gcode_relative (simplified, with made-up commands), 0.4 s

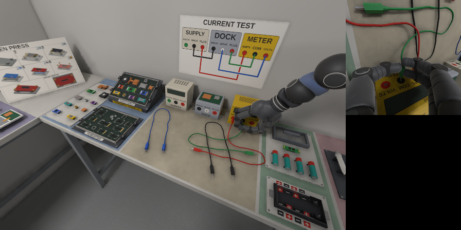R 703 0 37, 7 46 -88, -10 88 46, 0, tips 0 -15 159, 15 4 161, -15 10 162. Camera 131 35 529, 67 36 -65, 47 -88 -1

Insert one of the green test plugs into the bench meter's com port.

G91 G1 X3.3 Y-0.2 Z1.1
